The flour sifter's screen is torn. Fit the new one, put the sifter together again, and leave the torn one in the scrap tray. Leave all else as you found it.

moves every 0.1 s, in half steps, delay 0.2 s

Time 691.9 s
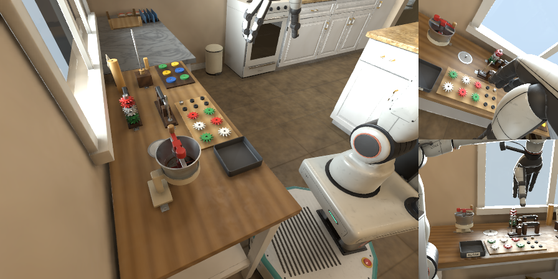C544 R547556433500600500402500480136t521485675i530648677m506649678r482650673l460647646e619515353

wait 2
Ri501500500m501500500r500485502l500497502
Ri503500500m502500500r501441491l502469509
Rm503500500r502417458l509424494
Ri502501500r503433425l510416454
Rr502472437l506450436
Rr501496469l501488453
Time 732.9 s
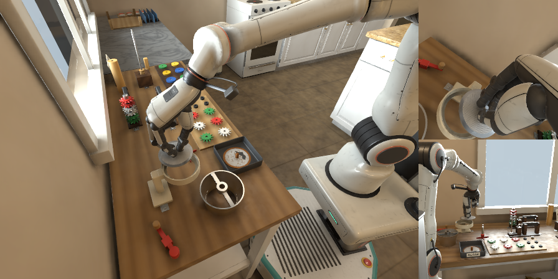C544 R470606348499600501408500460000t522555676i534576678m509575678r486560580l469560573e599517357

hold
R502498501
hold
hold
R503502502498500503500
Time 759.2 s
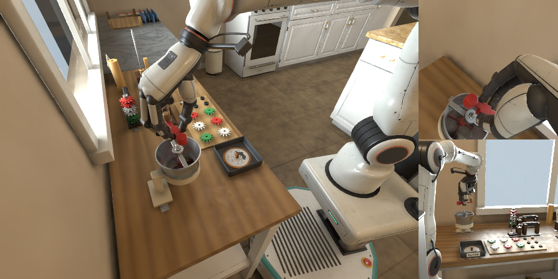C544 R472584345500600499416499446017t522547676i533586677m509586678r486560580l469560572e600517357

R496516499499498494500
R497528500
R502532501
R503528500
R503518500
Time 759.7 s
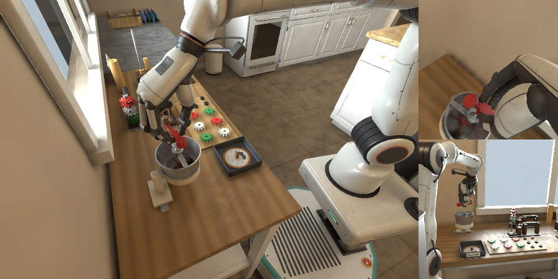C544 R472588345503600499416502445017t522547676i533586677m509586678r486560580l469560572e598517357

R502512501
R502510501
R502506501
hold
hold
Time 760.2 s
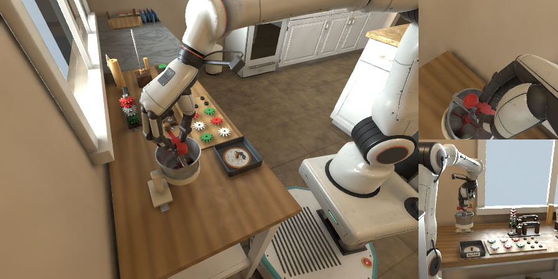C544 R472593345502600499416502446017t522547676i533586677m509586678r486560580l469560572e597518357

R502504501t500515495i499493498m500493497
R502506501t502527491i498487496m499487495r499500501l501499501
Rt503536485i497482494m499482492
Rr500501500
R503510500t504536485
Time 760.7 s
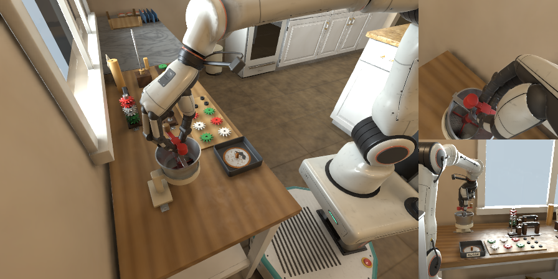C544 R472594345502600499416501446016t521548676i533585677m509586677r486560580l469559572e597518357

R503516500r500501499l500501499
R502522501i497482493
R502528501
R503530500501500498500
R501528498
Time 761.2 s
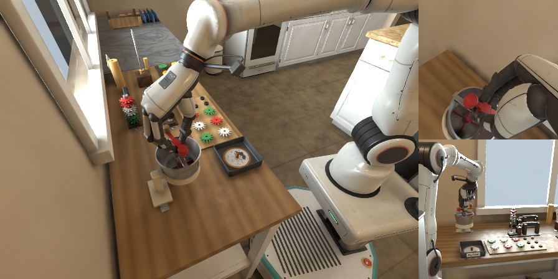C544 R472595345502600499416501446015t521549676i533585677m509585677r486561580l469560572e597517357

hold
R502526501
hold
hold
R502514501t502519494i499491498m499491497
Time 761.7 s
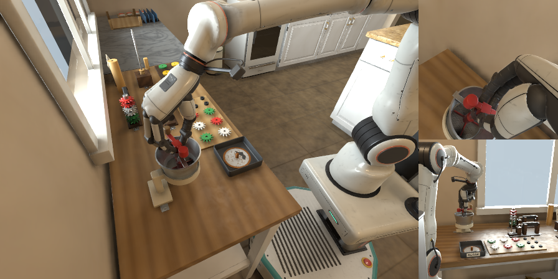C544 R472596345501600500416501446014t521548676i533584677m509585677r486561580l469560572e597517357

R502504501t500499500i500499500m500499500
R503502500i500501500m500501500
Rt500499500i499502500m500501500
Rt500499500i500502500m500502500
R502502501t500498500i500502500m500502500
Rt501491500i500509500m500510500r500499502l501497503
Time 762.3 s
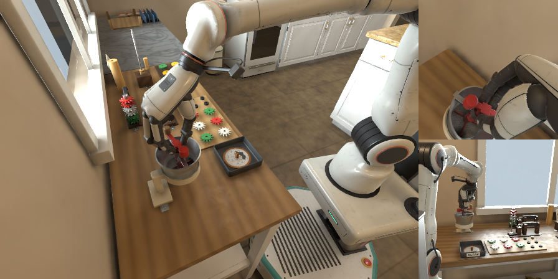C544 R472596345502600500416502446019t520545676i534586677m509586677r486561580l469560572e597518357

Rt501491500i500509500m500510500r500497509l500498504
Rr500499507l501497508
Ri500503501m500502501r500499504l501499505
Rr500500503
R502496501l501500502
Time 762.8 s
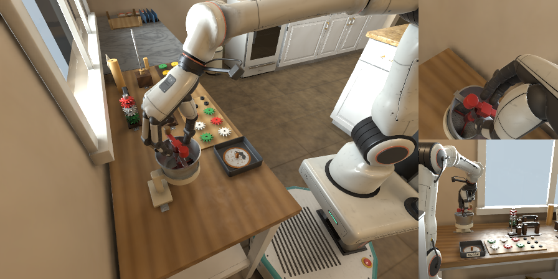C544 R472597345503600500416502446038t521536676i534595677m509597677r486558587l469557577e597518357

R502486501t500500501r500500503l500500502
R502472501r500500503l500500502
R503450500r500500503l500500503
R503432500r500499502
R503420500r500499502
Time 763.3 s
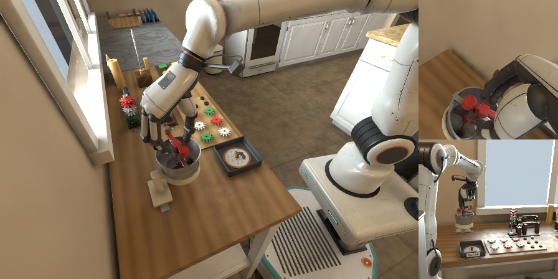C544 R472595345503600500416502446040t521535677i533597678m509598678r486558591l469556582e597518357

R503420500
R502440501
R502464501
R500486500
hold
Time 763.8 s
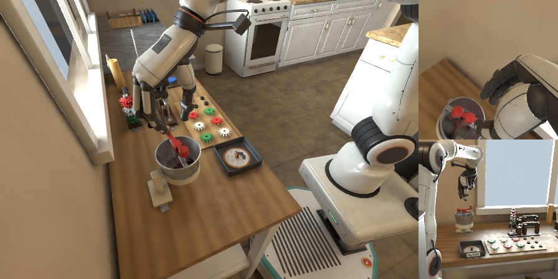C544 R472575345502600500416502446040t521536677i533597678m509597678r486557594l469556584e598517357

hold
hold
hold
hold
hold
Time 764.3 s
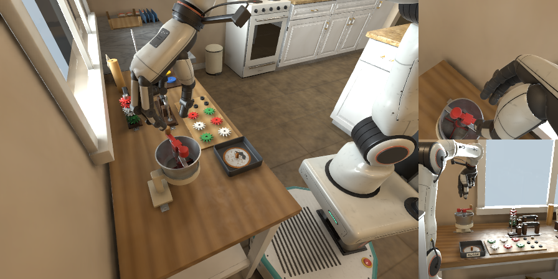C544 R472573345503600500416502446040t521536677i533597678m509597678r486557594l469556584e597517357

hold
hold
hold
hold
hold
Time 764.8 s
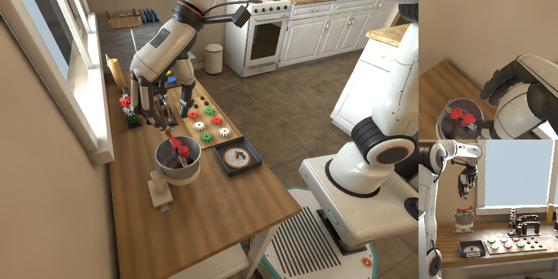C544 R472574345503600500416502446040t521536677i533597678m509597678r486557594l469556584e597517357

done
